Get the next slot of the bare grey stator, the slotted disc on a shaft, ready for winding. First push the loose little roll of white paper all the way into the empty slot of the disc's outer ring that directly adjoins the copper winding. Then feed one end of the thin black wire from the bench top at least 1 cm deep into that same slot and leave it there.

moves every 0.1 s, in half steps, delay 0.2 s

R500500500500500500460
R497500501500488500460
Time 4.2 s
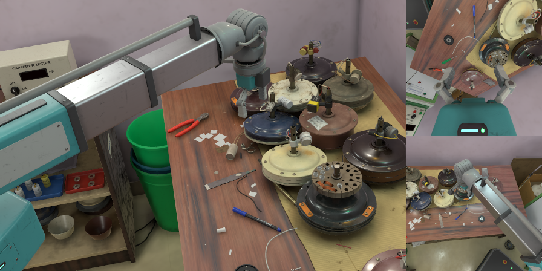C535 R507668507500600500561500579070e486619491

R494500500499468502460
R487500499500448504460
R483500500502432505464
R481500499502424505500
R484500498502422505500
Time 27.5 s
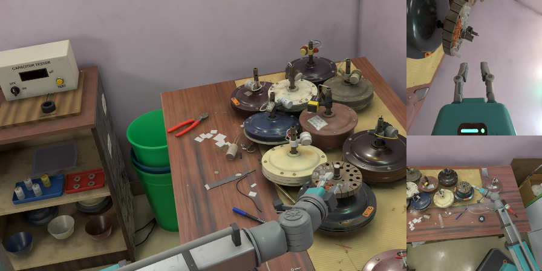C535 R547712487553512584475408529023e497706438

R512480496526500521500
R508486497517500513500
R504490500510500508500
R501494498505500504500
R500498500
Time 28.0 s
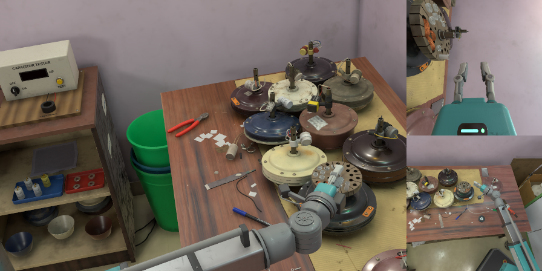C535 R551707486553501585498400502023e501706437

hold
hold
R500504500
R500516500e500516500
R500532500e500532500
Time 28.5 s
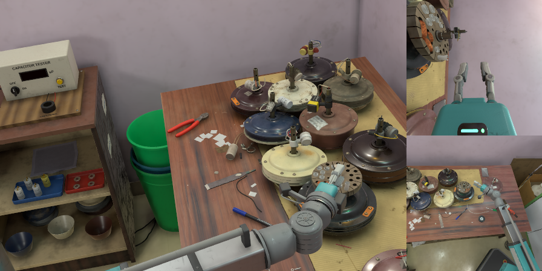C535 R551706486553500585499400500023e501706437

R500548500e500542500
R500556500e500546500
R500554500e500546500
R500552500e500544500
R500548500e500544500
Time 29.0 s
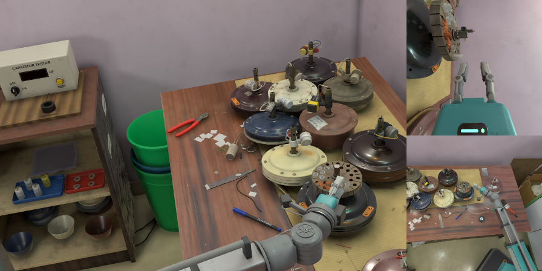C535 R551717486553501585500400501023e501715437

R500538500e500544500
R500522500e498528499
hold
hold
hold
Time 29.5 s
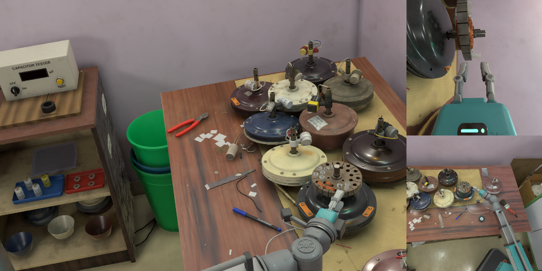C535 R552726486553500585499400500023e501726437

hold
R500500500500500500534
hold
hold
hold
hold
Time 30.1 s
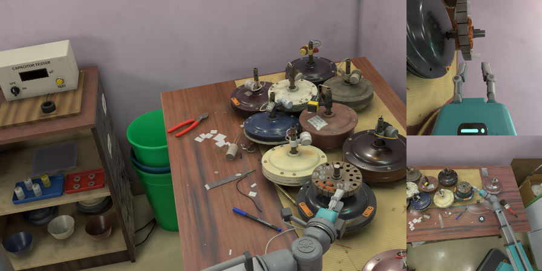C535 R552726486553500585499400500030e502726437

hold
hold
hold
hold
hold
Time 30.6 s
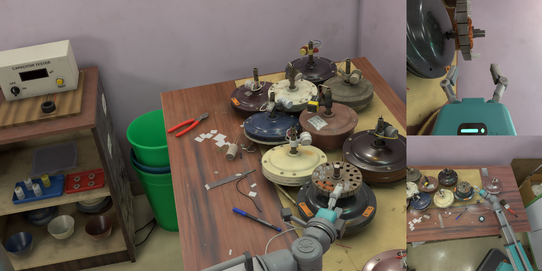C535 R552726486553500585499400500057e502726437

hold
R498504499e498506499
R500510500e498510499
R500508500
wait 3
R507500509
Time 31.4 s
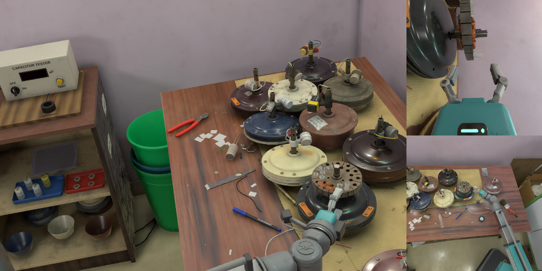C535 R551727486553500585499400500057e501727437

R514500520
R520500531
R522500536
R520500531
R515500523
R509500516
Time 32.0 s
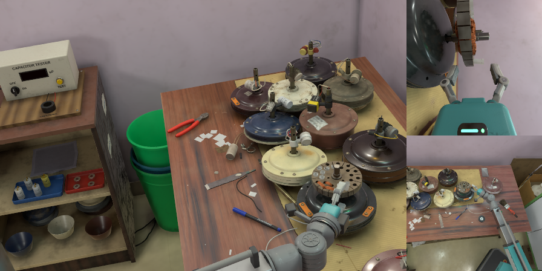C535 R555727492553500585499400500057e505727442

R506500511
hold
hold
R500500500
hold
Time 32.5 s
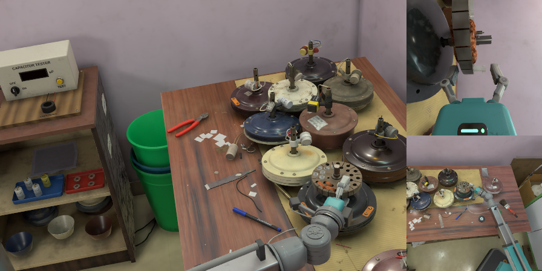C535 R558727496553500585499400500057e508727446

R500500500500500500472
hold
hold
hold
hold
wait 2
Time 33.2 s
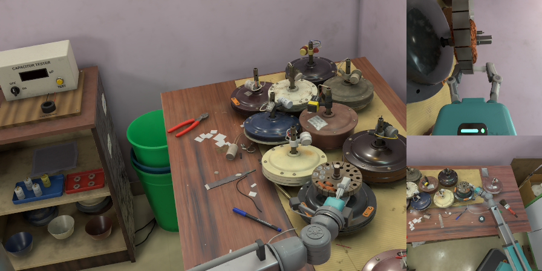C535 R558727496553500585500400500039e508727446

hold
hold
hold
hold
hold
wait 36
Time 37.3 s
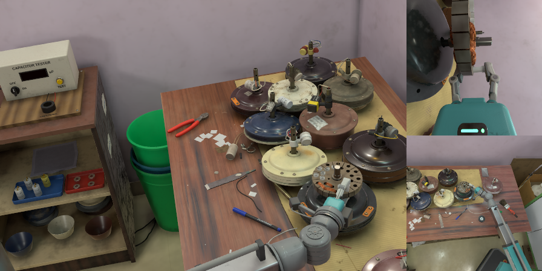C535 R558727496552500585500400500036e508727446

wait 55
R501500503
R499506504497500501500
hold
R500512506495500502500
hold
hold
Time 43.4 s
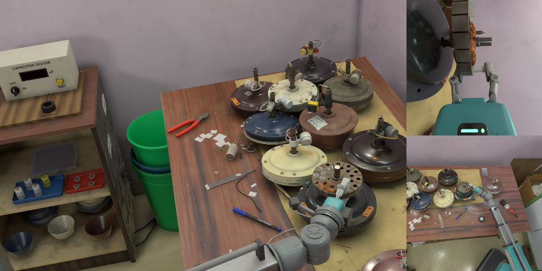C535 R557727496553501585500400501036e508727446

hold
hold
hold
hold
hold
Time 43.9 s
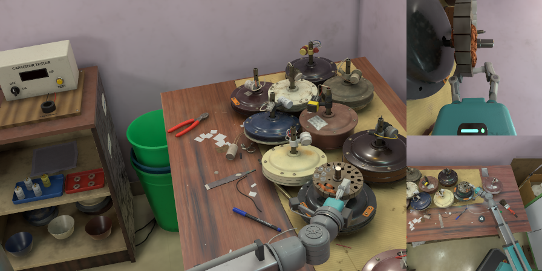C535 R558728496553502585500400502037e508727446

hold
hold
R500504506
hold
hold
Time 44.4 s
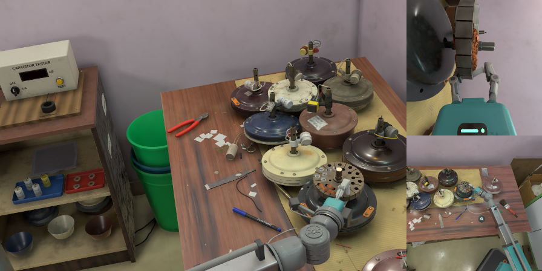C535 R558728496553502585500400502037e508727446

hold
hold
hold
hold
hold
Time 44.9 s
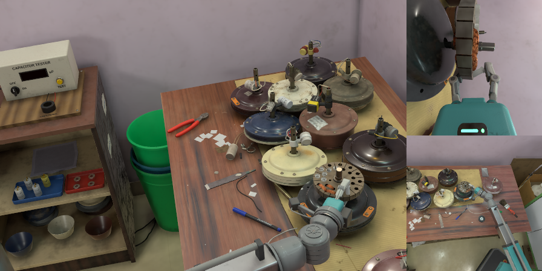C535 R557728496553502585500400503037e508727446

hold
hold
hold
hold
hold
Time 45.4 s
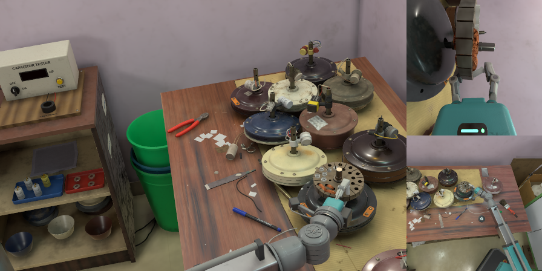C535 R557728496553502585500400503037e508727446

hold
hold
hold
hold
hold
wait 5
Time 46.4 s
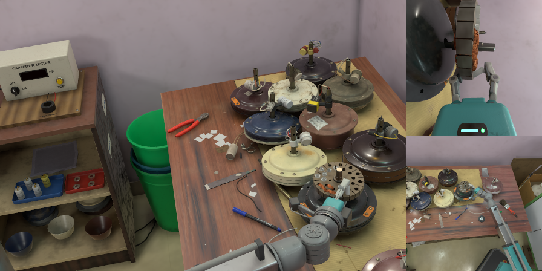C535 R557728496553502585500400503036e508727446

hold
hold
hold
hold
hold
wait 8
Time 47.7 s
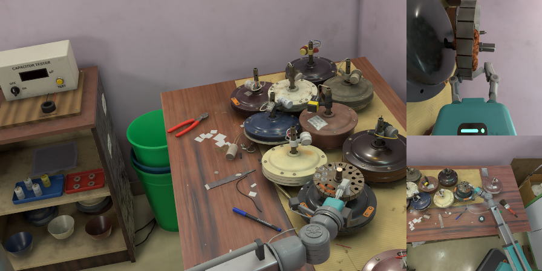C535 R558728496553502585500400503036e508727446

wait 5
R499500504502498501507
hold
R501496503503500499500
hold
R499498502502500501500
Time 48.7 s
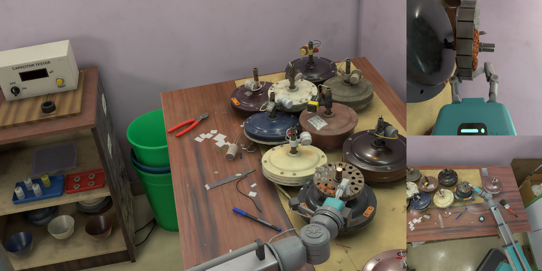C535 R557728497552502585500400502036e508727446

hold
hold
R501500498
hold
hold
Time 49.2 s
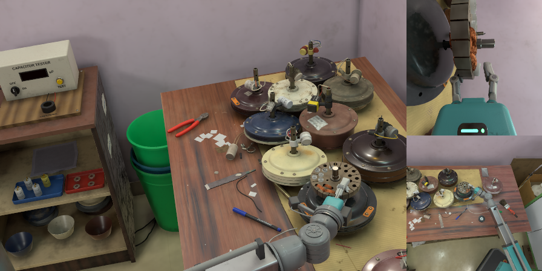C535 R557728497552501585500400501034e508727447

hold
R500500500
R502500501
hold
R502496501503500499510
R501496503
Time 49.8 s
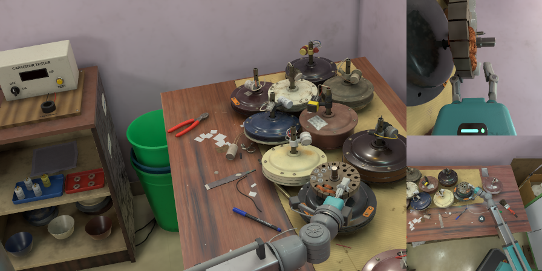C535 R558728497552501585500400501034e508727447

hold
R502502501500500500495
R502500501
R503500503
hold
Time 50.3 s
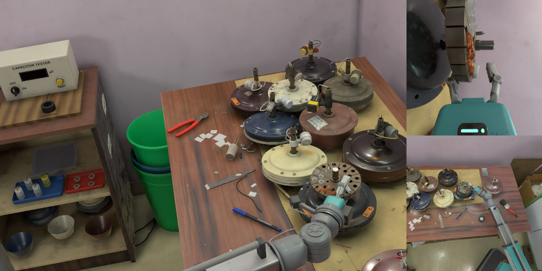C535 R558727498553500585500400501044e509727447

hold
hold
hold
hold
R501500498
hold
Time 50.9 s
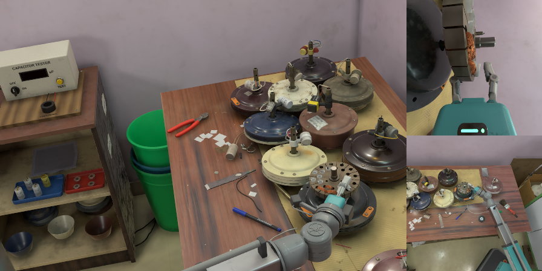C535 R559727498553500585500400500035e509727448

hold
R498500499
R500504500497500501500
hold
R500504500
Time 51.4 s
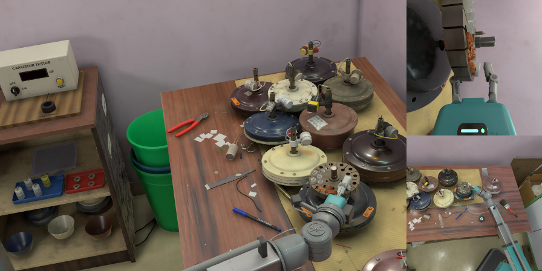C535 R559727498553500585500400500034e509727448

hold
hold
R490500488500500500508
R481500471
R472498455
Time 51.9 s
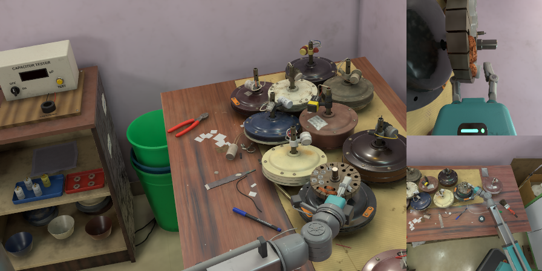C535 R559728498553502585500400502034e509727448

R470500450
R472500455
R479500466
R487500478
R492500486
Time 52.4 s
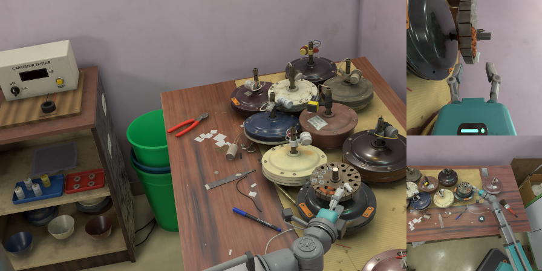C535 R552728487553502585500400502042e502727438

R496500494
hold
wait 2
R500498500
R500492500e503492499
R500482500e503482499
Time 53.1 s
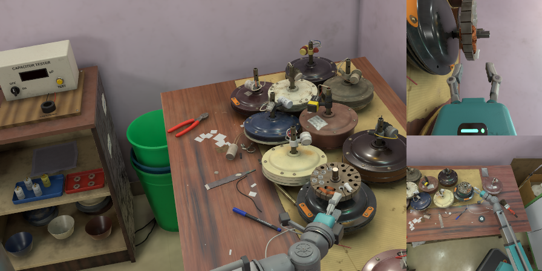C535 R550728484553502585500400502042e500727435

R500470500e503472499
R500462500e501464498
R500454500e501458498
R500448500e501456498
R500442500e500454500
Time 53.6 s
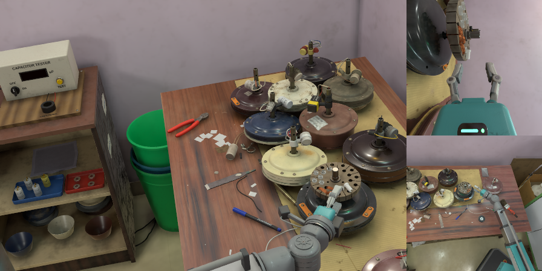C535 R550721484553502585500400502042e500722435

R500444500e500456500
R500446500e500456500
R500448500e501456498
R500446500e501456498
R500446500e501456498
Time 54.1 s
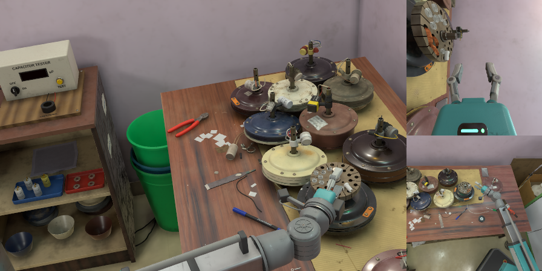C535 R550708484553500585499400500042e500709435

R500448500e500456500
R500448500e500456500
R500448500e500456500
R500448500e500456500
R500448500e501456498
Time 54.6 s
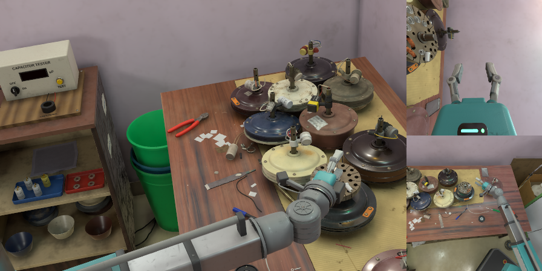C535 R550695484553499585499400500042e500697435

R500448500e501456498
R500448500e501456498
R500450500e500456500
R498448499e500456500
R498448499e500456500
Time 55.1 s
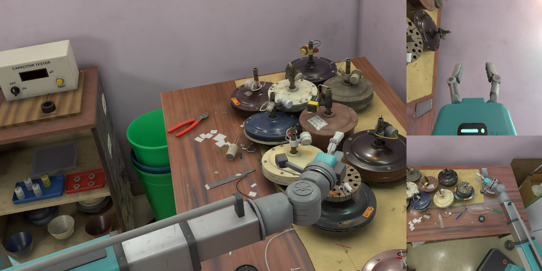C535 R550683484553500585499400500042e500684435

R500448500e501456498
R500448500e503456499
R500450500e503456499
R500452500e500456500
R500458500e502456501
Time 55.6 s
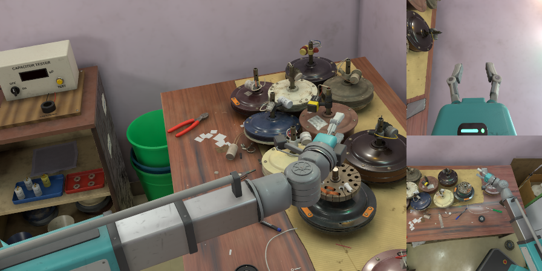C535 R550670484553500585499400500042e500672435

R500468500e500462500
R500480500e500478500
R500492500
hold
R500498500
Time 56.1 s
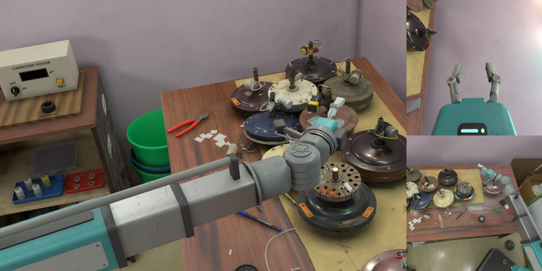C535 R550662484553502585500400502042e500661435

hold
hold
R495516524495492509494
R488532549489482517500
R484548569483478528500
R480560574477476536500
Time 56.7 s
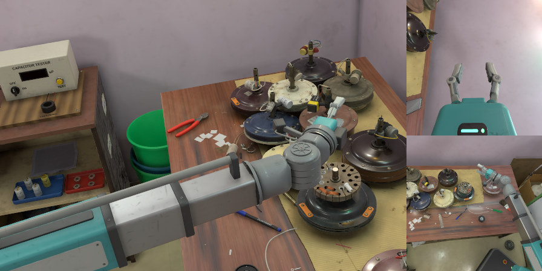C535 R550663486551504586503400503041e501661436

R482568568472480539500
R484570558468484539500
R488570547465490540500
R492570538463494540500
R496568528462500537500
